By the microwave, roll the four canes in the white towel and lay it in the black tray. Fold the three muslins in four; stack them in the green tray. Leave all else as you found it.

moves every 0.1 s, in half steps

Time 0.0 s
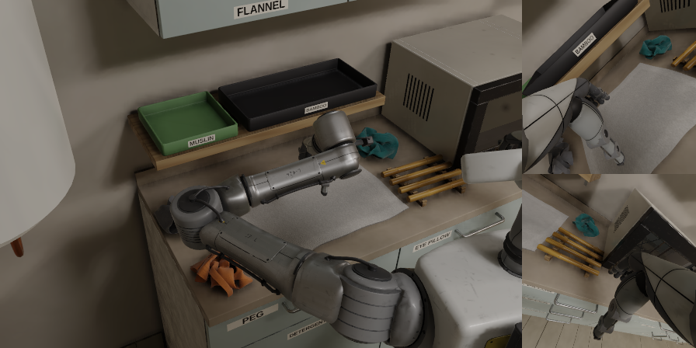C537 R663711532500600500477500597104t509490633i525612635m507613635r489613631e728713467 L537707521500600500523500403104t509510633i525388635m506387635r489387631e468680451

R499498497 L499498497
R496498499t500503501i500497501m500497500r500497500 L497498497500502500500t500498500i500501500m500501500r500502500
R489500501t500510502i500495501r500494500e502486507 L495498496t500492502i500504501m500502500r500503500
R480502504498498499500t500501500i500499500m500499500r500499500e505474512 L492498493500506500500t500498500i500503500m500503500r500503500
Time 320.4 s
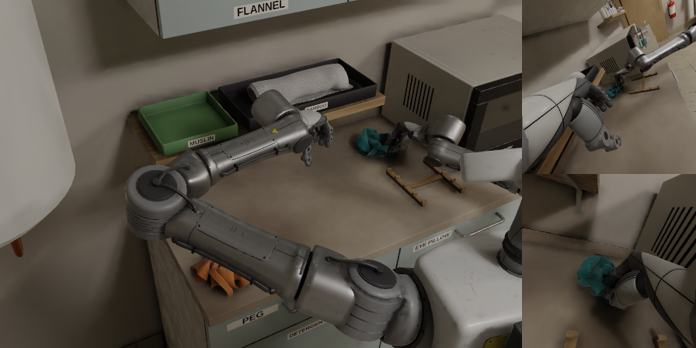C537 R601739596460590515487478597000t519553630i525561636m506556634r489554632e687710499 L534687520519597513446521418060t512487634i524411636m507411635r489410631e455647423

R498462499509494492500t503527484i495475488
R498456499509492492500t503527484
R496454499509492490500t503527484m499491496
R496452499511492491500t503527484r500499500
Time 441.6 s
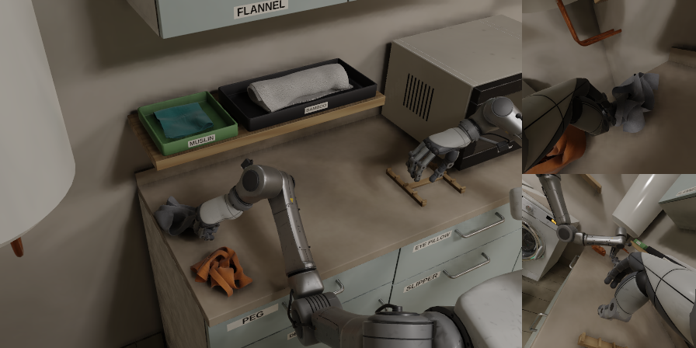C537 R609717533464593489411463473044t514521635i525581635m507581636r488582632e699702481 L466738507488595530595502531000t518451632i525438636m507444634r489444632e530739435

L511460506492512504500t501488495i498513496m499503499e486482512
L511458506492514504500t501488495
L511456506492516504500t501488495
L511456506492516504500t501488495i497513495r500501500
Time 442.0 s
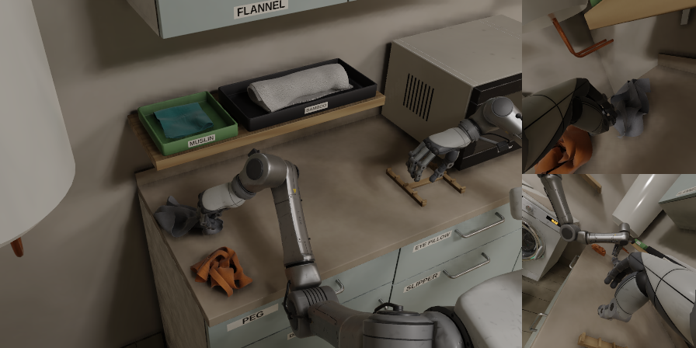C537 R609717533464593489411463473044t514521635i525581635m507581636r488582632e699702481 L469729508488596525598507520000t519450631i525441635m506445634r489445632e528736437

L512456508492514504500t500489495
L510458507492514504500t500489495
L511458506494514504500t500489495
L509460505494514504500t500489495r500499500
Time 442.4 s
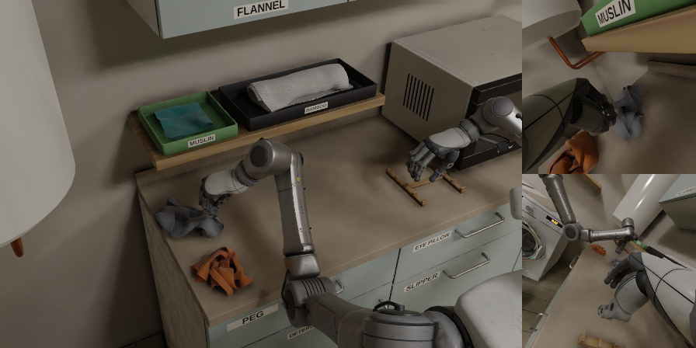C537 R609717533464593489411463473044t514521635i525581635m507581636r488582632e699702481 L471720510488597521599511509000t519450631i525441635m506445634r489446632e527732440

L509462505494512504500t500489495
L509466505494510504500t500492497i499509496
L508472502497510503500t500502501i500504499m501499501
L506480502497508501500t499506501i500501499m501498501
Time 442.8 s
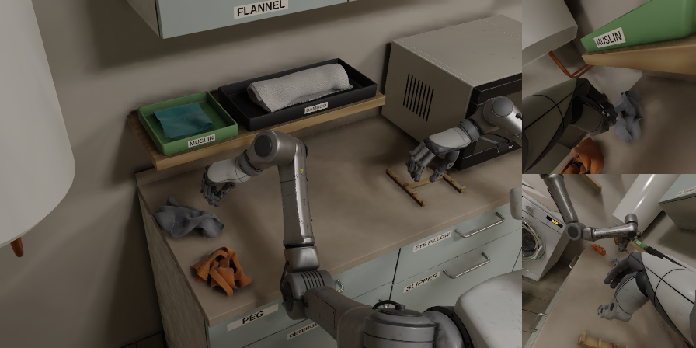C537 R609717533464593489411463473044t514521635i525581635m507581636r488582632e699702481 L473714511486597519599514501000t519450632i525441635m506445634r489445632e526728442

L504486499497504501500t499505501i499501500
L503490499
Lt500498499i499503499m500501500
Lt502490497i499507498m500503499
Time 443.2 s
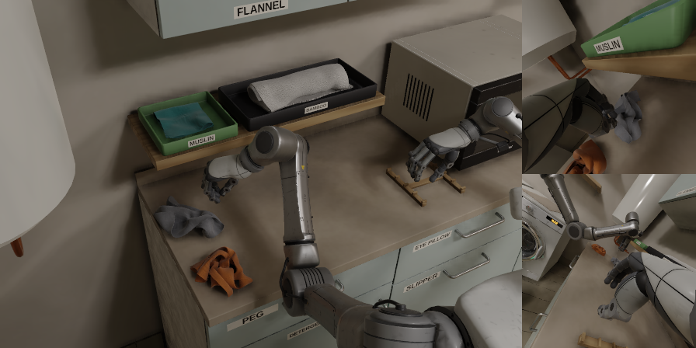C537 R609717533464593489411463473044t514521635i525581635m507581636r488582632e699702481 L473712512486597518599515498000t518455633i525442635m507443634r489445632e525727443

Lt499503502i501502501m500502501
Lt499503502
Lt500501502i500502500
Lt501497499i499505498m500502499
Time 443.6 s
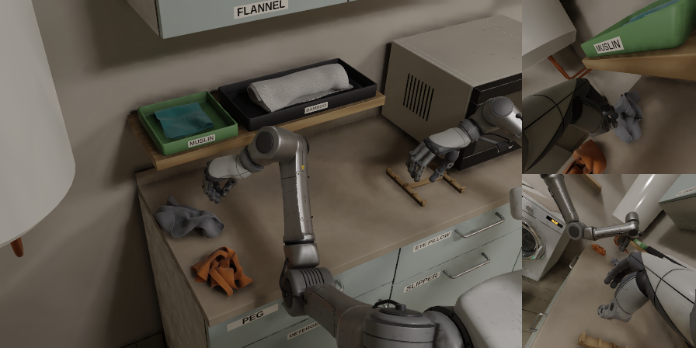C537 R609717533464593489411463473044t514521635i525581635m507581636r488582632e699702481 L473712512486597518599515498000t517456635i525444636m507445636r489445632e525727443

L499500497t501488496i498509497m500504498
Lt502482493i497511495m499506497
Lt501492497i498505498m499502499
Lt500498499i499502499m499500500
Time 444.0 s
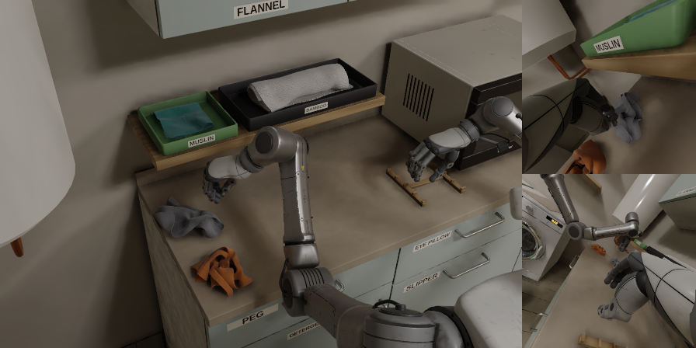C537 R609717533464593489411463473044t514521635i525581635m507581636r488582632e699702481 L473712512486597518599515498000t518454634i525445636m506447635r489445632e525727443

L499500497t500501499i500500499m500499500r500498500
L497504497t500501500i500499500m501498501
L494510494501498498500t499505500i500495500m501494500r500495500
L490514491t499503501m500496501r500497500
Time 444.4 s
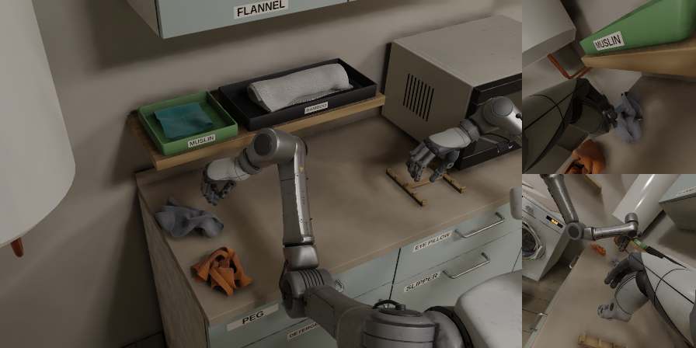C537 R609717533464593489411463473044t514521635i525581635m507581636r488582632e699702481 L473713512486597518599514499000t517456634i525443636m507444635r489443632e525728442

L488520490501498496500t499505501i500494500m500494500r500494500
L486524491501496496500t500502500i500498500m500498500r500498500
L484526491501496496500t499504500i500496500m500495500r500495500
L484526491501496496500t500501500i500499500m500499500r500499500
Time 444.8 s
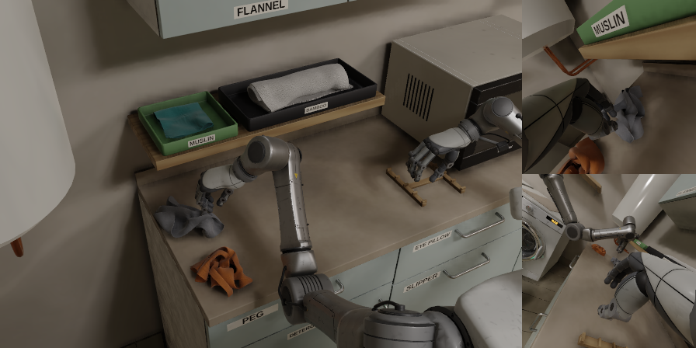C537 R609717533464593489411463473044t514521635i525581635m507581636r488582632e699702481 L470719510489598518599511502008t517462634i525437636m506438635r489437632e525730441

L485526489501496496500t499503500i500497500m500496500r500496500
L485526489501496496500t500501500i500499500m500499500r500499500
L487524489501498496500t499504500i500496500m500495500r500496500
L488522492501498496500t500501500i500499500m500499500r500499500
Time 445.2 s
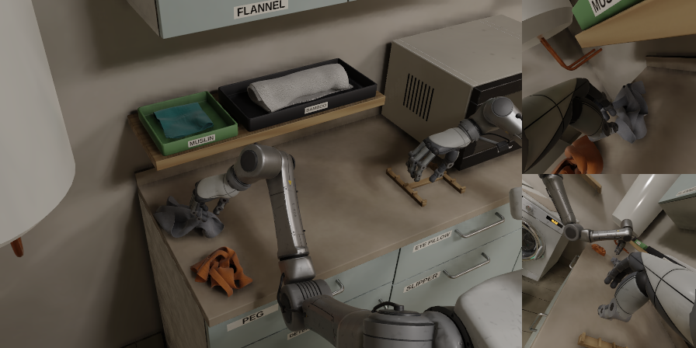C537 R609717533464593489411463473044t514521635i525581635m507581636r488582632e699702481 L467725508491598519600508504014t516464634i525435636m506435635r489434632e524733438

L492516493t499504500i500497500m500496500r500496500
L494510494501498498500t499506500i500494500m500494500r500494500
Lt499509500i500491500m500491500r500491500
Lt498510500i500489500m500489500r500489500
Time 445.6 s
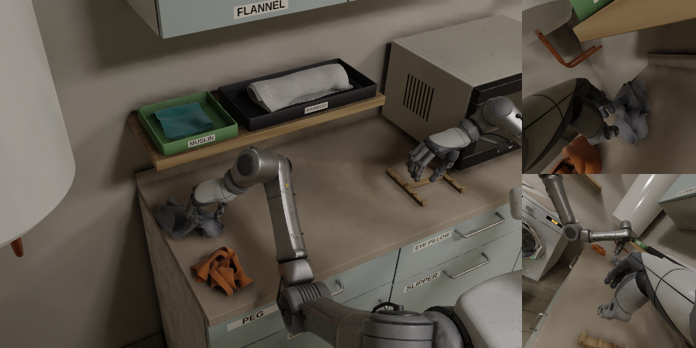C537 R609717533464593489411463473044t514521635i525581635m507581636r488582632e699702481 L466727508492598519600507505028t515471634i525427636m507427635r489427632e524734437

Lt498511500i500489500m500489500r500489500
Lt499509500i500491500m500491500r500491500
hold
hold
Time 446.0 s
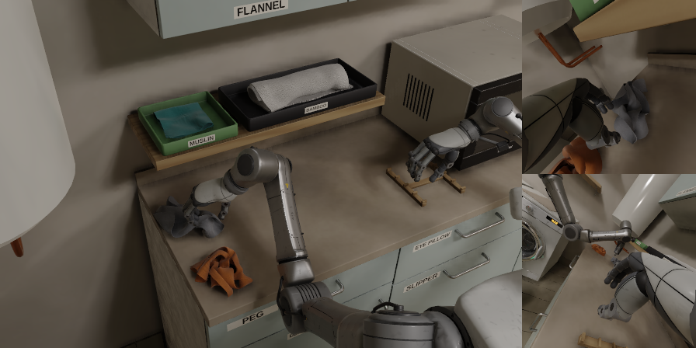C537 R609717533464593489411463473044t514521635i525581635m507581636r488582632e699702481 L466727508492598519600507505047t513481634i525417636m507417635r489417632e524734437

L499504497
L499510497501498498500
L497518497501498496500
L495524496501498496500
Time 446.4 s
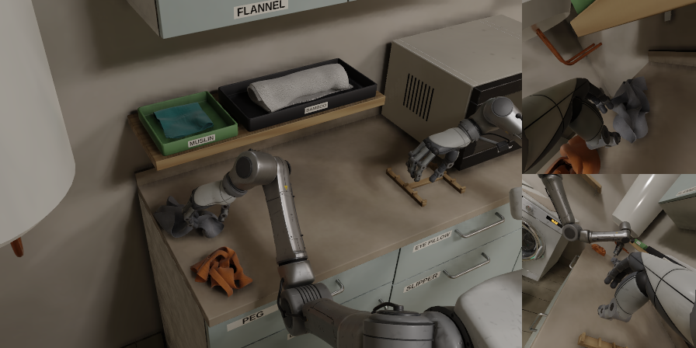C537 R609717533464593489411463473044t514521635i525581635m507581636r488582632e699702481 L465729507493598519600506506049t513482634i525417636m507417635r489416632e525734437

L495532496501498496500
L494534498502498494500
L494532498504498495500
L495530496504498495500
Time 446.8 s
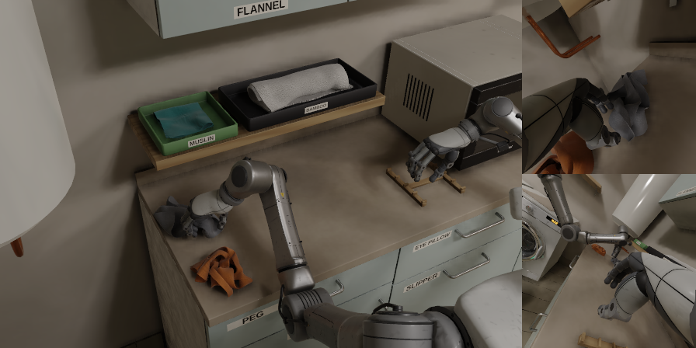C537 R609717533464593489411463473044t514521635i525581635m507581636r488582632e699702481 L464737507497598521600502507049t513482634i525417636m507417635r489416632e525737435

L495524496501498496500
L497516497
L499506497
hold
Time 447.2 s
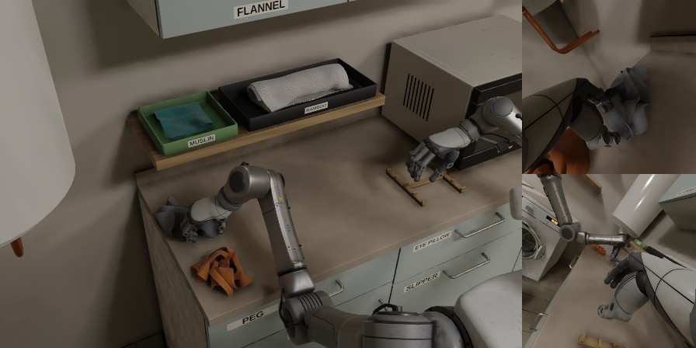C537 R609717533464593489411463473044t514521635i525581635m507581636r488582632e699702481 L464740507498598521600500508049t513482634i525417636m507417635r489416632e526738434

hold
Lt500498500i500501500r500503500
Lt501493500i500503500m500501500r500506500
Lt500497500i500501500r500501500
Lt500497500i500504500m500504500r500503500
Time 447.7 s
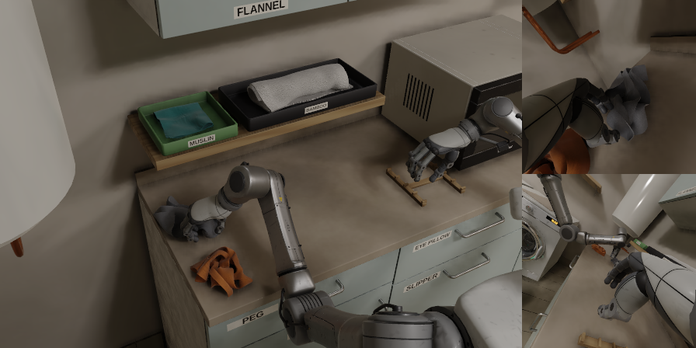C537 R609717533464593489411463473044t514521635i525581635m507581636r488582632e699702481 L464740507498598521600500508043t514477634i525419636m507417635r489419632e526738434

Lt500492498i500505499m500503499r500504500
Lt502480496i499512498m500505499
Lt500501500i500501500m500502500r500500499
Lr500498500
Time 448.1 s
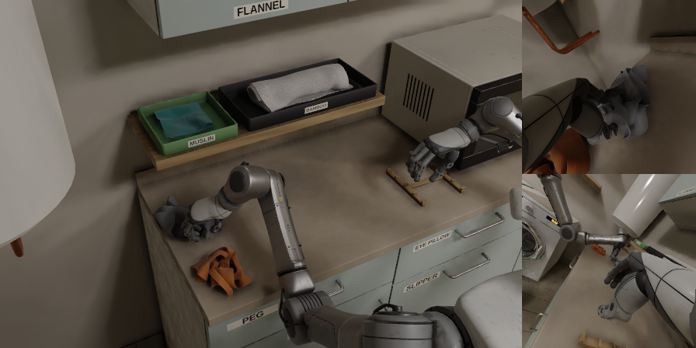C537 R609717533464593489411463473044t514521635i525581635m507581636r488582632e699702481 L463740507498598521600500508024t516465632i524427634m507422634r489423631e526738434

Lt498509502i500498501m500501501r500501500
Lt499500500i500501500m500500501r500503500
Lt501488498i499506499m500502499r500505500
Lt500499500i500501500m500502500r500501500
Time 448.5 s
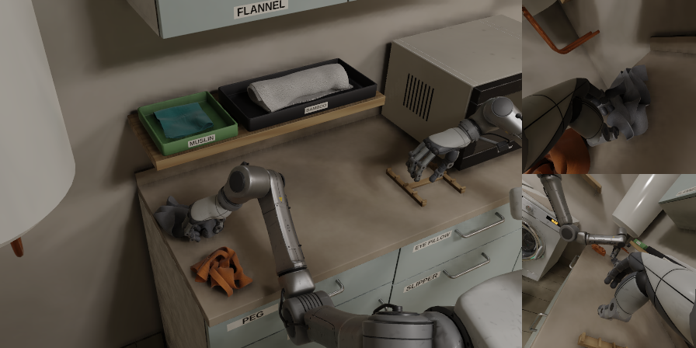C537 R609717533464593489411463473044t514521635i525581635m507581636r488582632e699702481 L463740507498598521600500508032t515472634i525425635m507422635r489425631e526738434

Lt500494499i500504499m500503499r500502500
Lt501485496i500509498m500506499r500504500
Lt503471489i499517495m500509497
Lt502476491m500508498r500504500
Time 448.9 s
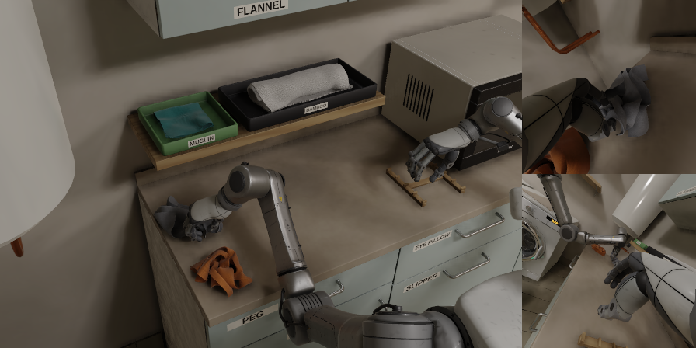C537 R609717533464593489411463473044t514521635i525581635m507581636r488582632e699702481 L463740507498598521600500508002t519452628i524436632m506431633r489429631e526738434

Lt501482492i499511496m500508498r500504500
Lt500489496i499509498r500504500
Lt501483492i498514496m500506499r500504500
Lt501484493m500505499r500504500
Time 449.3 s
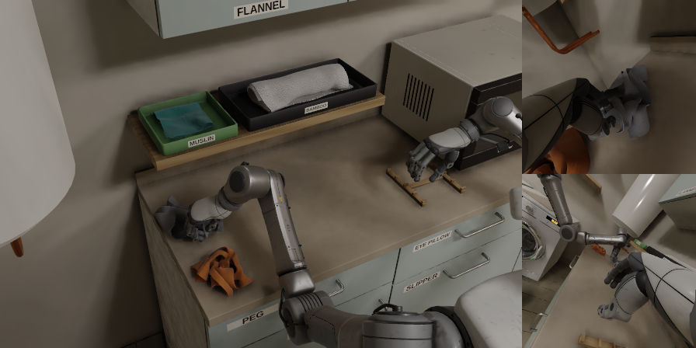C537 R609717533464593489411463473044t514521635i525581635m507581636r488582632e699702481 L463740507498598521600500508000t519451629i524436634m507435633r489434631e526738434

Lt502479489i498517493m499507498
Lt502479489i498517493m499507498r500503500
Lt502477488i497519493m499508498r500503500
Lt502476487i497519492
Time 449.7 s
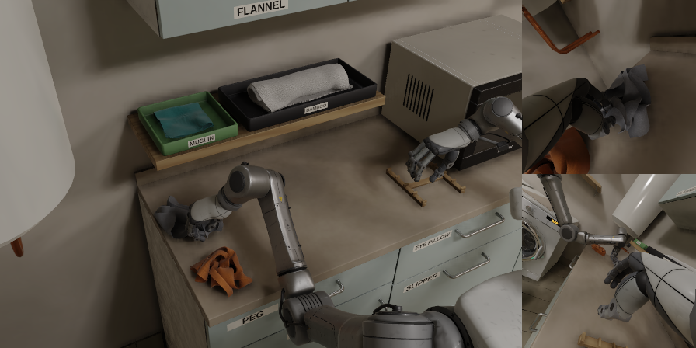C537 R609717533464593489411463473044t514521635i525581635m507581636r488582632e699702481 L463740507498598521600500508000t519451630i524436634m506437633r489438631e526738434

Lt502476487i497520492m500508497r500502500
Lt502475487i497521492m500508497r500502500
Lt502475486i496521491
Lt503474486i497522491m500509496r500502500
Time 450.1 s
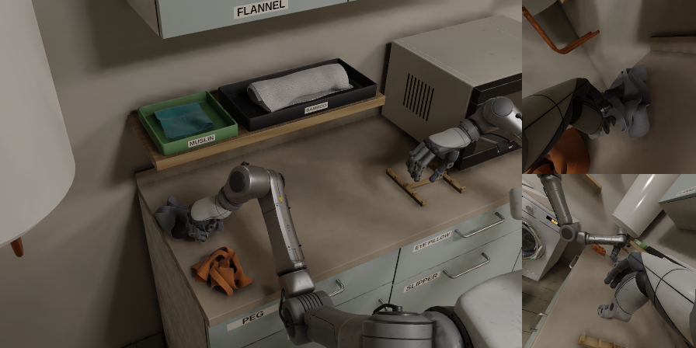C537 R609717533464593489411463473044t514521635i525581635m507581636r488582632e699702481 L463740507498598521600500508000t519451630i524436635m506438634r489440631e526738434

Lt503474486
Lt503474486
Lt503474486m500509496
Lt503474486
Lt503474486i494522490m500510496r500501500
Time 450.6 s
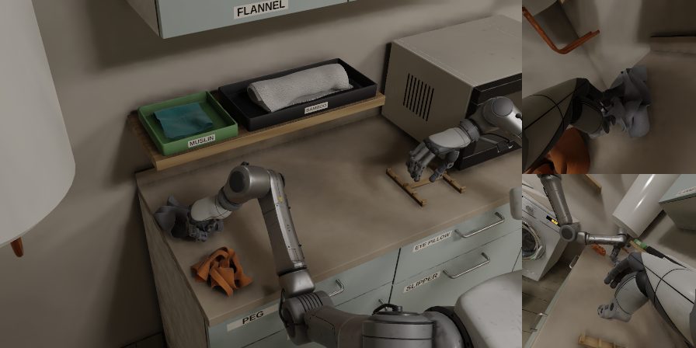C537 R609717533464593489411463473044t514521635i525581635m507581636r488582632e699702481 L463740507498598521600500508000t519450630i527436635m506437634r489441631e526738434

Lt503474486
Lt503474486i496524490
Lt503474485
L501496498t503474486
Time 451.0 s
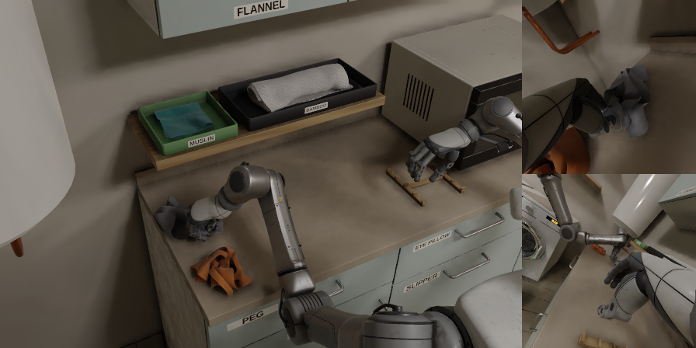C537 R609717533464593489411463473044t514521635i525581635m507581636r488582632e699702481 L464740507498598521600500508000t519450630i517435635m506441633r489442631e526738434

L503492499t503473485m500507497
L504486499499502502500t503473485
L509480499499506502500t503473485r500501500
L511472499497508503500t503473485i503525489
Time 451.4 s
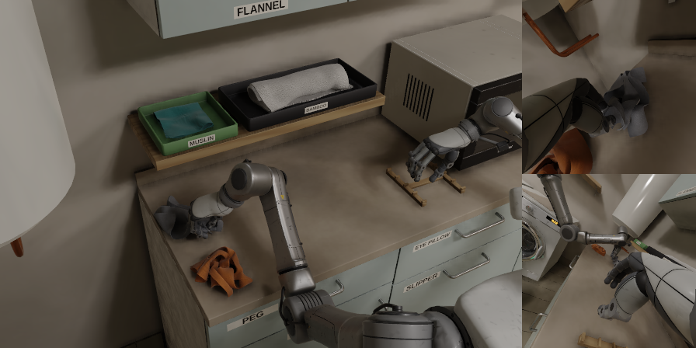C537 R609717533464593489411463473044t514521635i525581635m507581636r488582632e699702481 L464738507497598520600501506000t519450630i518435636m505441634r489442631e526738434

L515466500496508505500t503473485
L516460503496510505500t503473485i500526489m500508496
L516458503496512505500t503474485i490522490m500510495r500501500e491486510
L518454504496512505500t503474485i489521491
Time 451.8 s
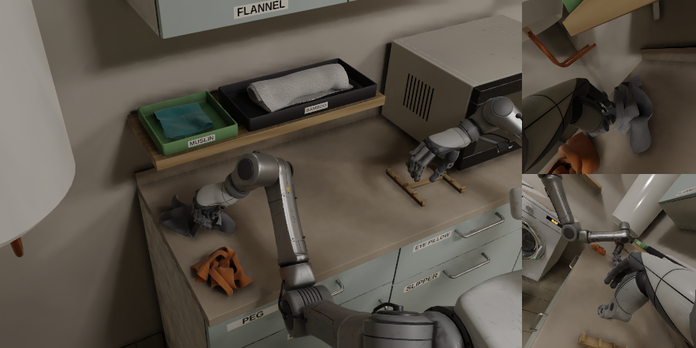C537 R609717533464593489411463473044t514521635i525581635m507581636r488582632e699702481 L467730508495598518600505499000t519448630i528436636m506440634r489443631e525735436

L520452502498512508500t503474485i493525489r500501500
L520452502498512508500t503474485i501529488
L518452502496512507500t503474485
L518452502496512507500t503474485r500501500
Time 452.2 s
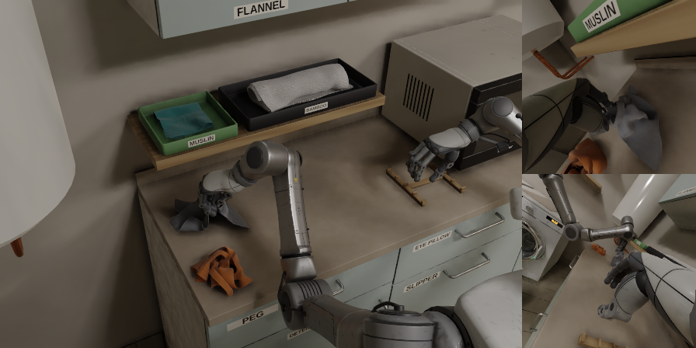C537 R609717533464593489411463473044t514521635i525581635m507581636r488582632e699702481 L472719509491598515599511489000t519447630i528436636m505443633r489444631e525733439

L518454502498512508500t503474485m500508497
L518458504498510506500t503474485
L516460503498510506500t503474485
L515464500498508506500t503474485
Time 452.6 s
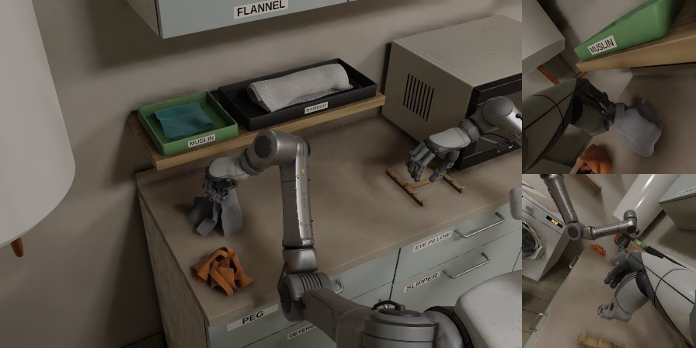C537 R609717533464593489411463473044t514521635i525581635m507581636r488582632e699702481 L475711510487598515597516481000t519447630i528437636m505443634r489445631e524729441

L511470499499508504500t503473485
L508478501499506502500t503473485
L506484500499504502500t503473485
L503490499t503473485r500501500
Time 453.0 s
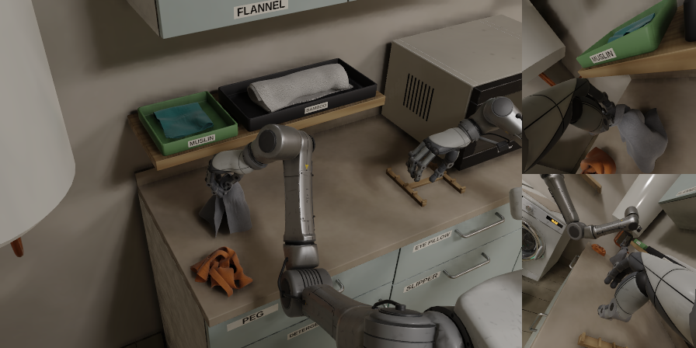C537 R609717533464593489411463473044t514521635i525581635m507581636r488582632e699702481 L477707511486598514596517478000t519447630i529436636m505442634r489445631e524727443

Lt503473484
Lt503473484
Lt503473484
Lt503473484
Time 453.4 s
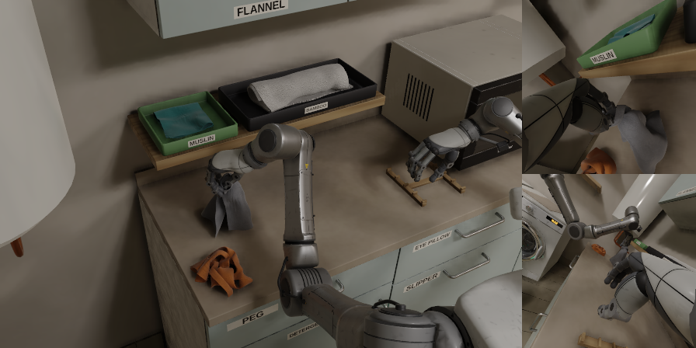C537 R609717533464593489411463473044t514521635i525581635m507581636r488582632e699702481 L477707511486598514596517478000t519447631i529436636m505442634r489446631e524727443

Lt503473484
Lt503473484
Lt503473484
Lt503473484
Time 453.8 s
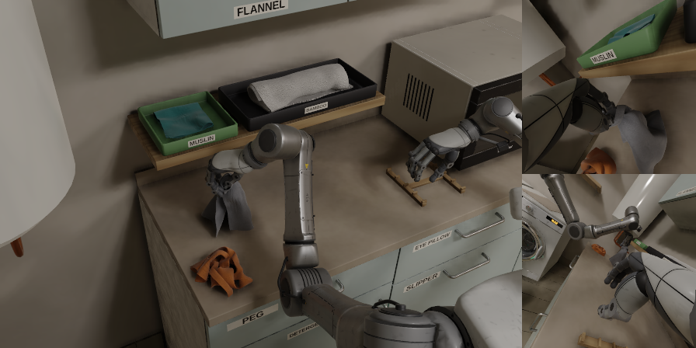C537 R609717533464593489411463473044t514521635i525581635m507581636r488582632e699702481 L477707511486598514596517478000t519447631i529436636m505442634r489446631e524727443

Lt503473484
Lt503473484
Lt503473484
Lt503473484
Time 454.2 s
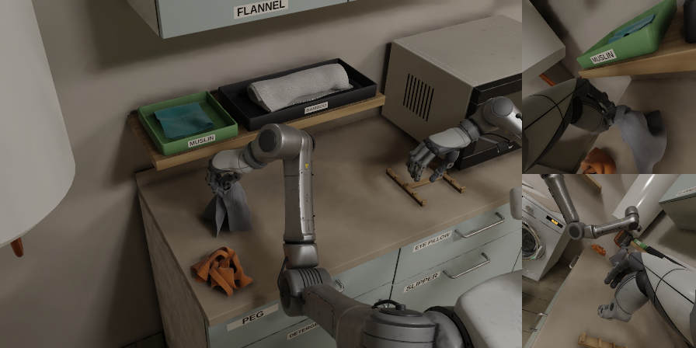C537 R609717533464593489411463473044t514521635i525581635m507581636r488582632e699702481 L477707511486598514596517478000t519447631i529436636m505442634r489446631e524727443

Lt503473484
Lt503473484
Lt503473484
Lt503473484
L503492497500502500500t503473484
L508484496499504502500t503473484
L514470496499508502500t503473484
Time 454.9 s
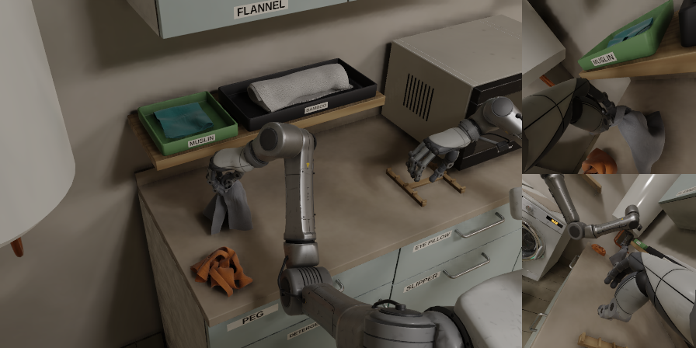C537 R609717533464593489411463473044t514521635i525581635m507581636r488582632e699702481 L478705510485598514595518476000t519447631i529436636m505442634r489446631e524727443

L518458495499510502500t503473484
L525448495499514504500t503473484e520476523
L529440495499516504500t503473484
L535438495499518504500t503473484
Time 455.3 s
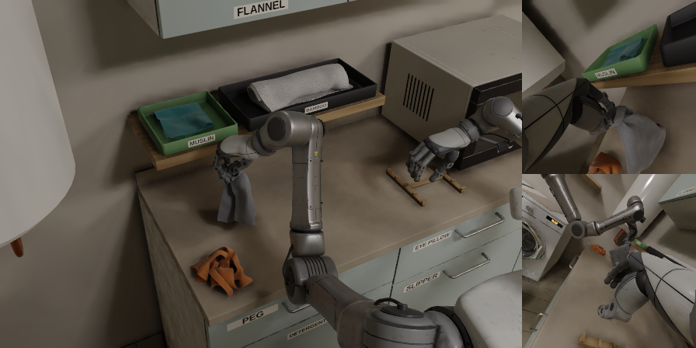C537 R609717533464593489411463473044t514521635i525581635m507581636r488582632e699702481 L483694510484598515592520466000t519447631i529436636m505442634r489446631e527722447

L536436493499518504500t503473484
L538440493499520504500t503473484
L538444493501520504500t503473484e526472523
L539450496501522504500t503473484e541476524
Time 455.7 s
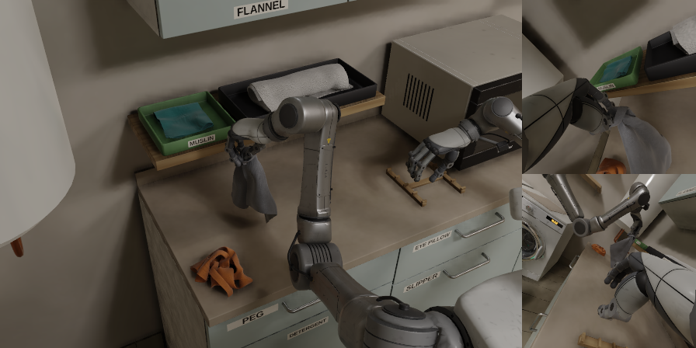C537 R609717533464593489411463473044t514521635i525581635m507581636r488582632e699702481 L490683509483597517586522455000t519447631i529436636m505442634r489446631e529716451

L544456495501522503500t503473484e546478521
L549458497503524503500t503473484e546478519
L554458496503526503500t503473484e549480518
L559460498503528505500t503473484e553480517
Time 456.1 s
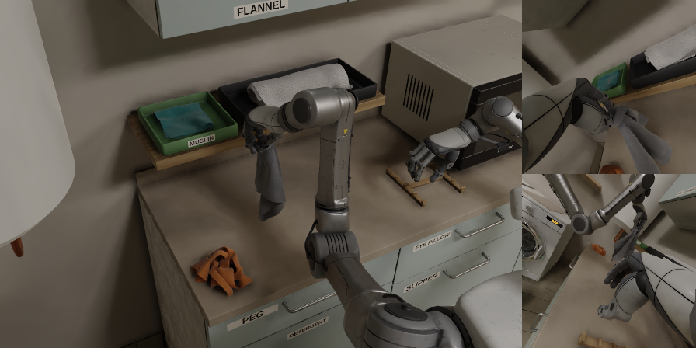C537 R609717533464593489411463473044t514521635i525581635m507581636r488582632e699702481 L500675509484596521577525441000t519447631i529436636m505442634r489446631e539712456

L561460499503528505500t503473484e556476516
L561464499503528503500t503473484e557480512
L562466497503528503500t503473484m501509495e556480509
L559472498504528501500t503473484e554482507
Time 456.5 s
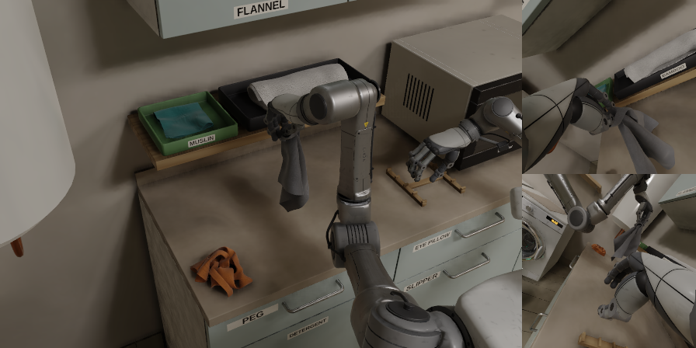C537 R609717533464593489411463473044t514521635i525581635m507581636r488582632e699702481 L515666510486595527560530426000t519447631i529437636m506442634r489446631e551707459

L557476499504528501500t503473484e553484504
L554482501504526501500t503473484e547486503
L552484500502526501500t503473484e548488501
L554486503502526501500t503473484e551486499
